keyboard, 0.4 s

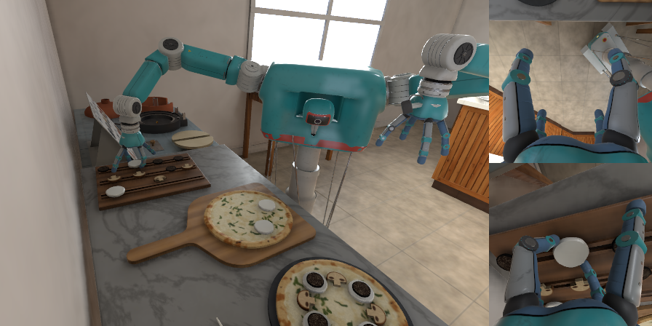R -378 484 892, 0 100 0, 86 0 -51, 49, tips 0 -31 123, 91 0 113, 0 32 123, -88 0 115. L 421 237 598, 0 100 0, -97 0 23, 126, tips 0 73 123, 73 0 123, 0 -73 123, -73 0 123. Base. Camera 1375, 3 46 89, 100 -6 0

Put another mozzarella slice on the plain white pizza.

R> d14 r37 s10 x15
